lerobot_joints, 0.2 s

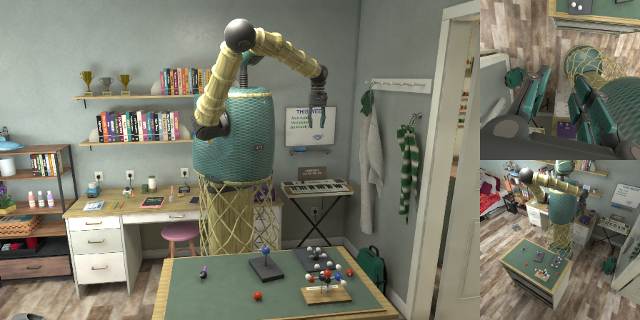R joints 135 4 86 118 132 70 -42, 346 232 545, 0 0 -100, -55 -84 0, 39. Torso joints 813. Camera 1572 -811 769, -86 44 -25, 46 89 -1
{"j1.pos": 135.2, "j2.pos": 3.9, "j3.pos": 86.1, "j4.pos": 118.0, "j5.pos": 131.6, "j6.pos": 70.5, "j7.pos": -41.7, "grip.pos": 35, "t1.pos": 812.7}

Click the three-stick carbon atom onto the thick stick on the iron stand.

{"j1.pos": 134.5, "j2.pos": 5.6, "j3.pos": 81.1, "j4.pos": 121.4, "j5.pos": 128.8, "j6.pos": 66.2, "j7.pos": -38.5, "grip.pos": 35, "t1.pos": 812.4}
